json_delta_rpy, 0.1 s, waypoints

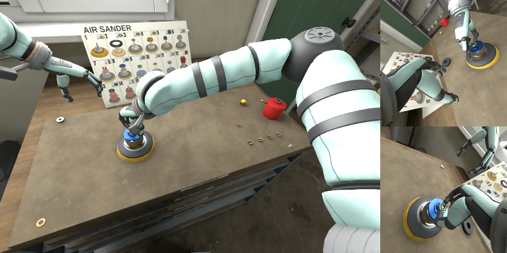R 536 -7 92, -4 6 -100, 82 57 0, 12, tips 15 23 90, 15 56 91, 5 38 54. L 649 101 166, 0 0 -100, -17 99 0, 62, tips 12 -2 105, 20 -76 105, 5 -77 106. Base. Head -21 36. Camera 197 -31 475, 60 -29 -74, -35 -93 8

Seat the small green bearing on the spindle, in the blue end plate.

{"right": {"position": {"x": 0.0, "y": 0.0, "z": 12.0}, "rotation": {"roll": -0.1, "pitch": -0.3, "yaw": 0.0}, "thumb": {"thumb_x": 0.0, "thumb_y": -0.3, "thumb_z": 0.1}, "index": {"index_x": 0.0, "index_y": 1.0, "index_z": 1.0}, "middle": {"middle_x": 0.0, "middle_y": -0.4, "middle_z": 6.9}}, "left": {"position": {"x": 0.0, "y": 0.3, "z": 0.1}, "rotation": {"roll": 0.1, "pitch": 0.0, "yaw": 0.0}, "grip": 0.78, "thumb": {"thumb_x": 0.1, "thumb_y": 0.0, "thumb_z": 0.0}, "index": {"index_x": 0.0, "index_y": -0.2, "index_z": 0.0}, "middle": {"middle_x": 0.0, "middle_y": -0.2, "middle_z": 0.0}}, "base": {"forward": 0.0, "left": 0.9, "turn_left": 0.1}, "head": {"pan": 0.3, "tilt": 0.0}}
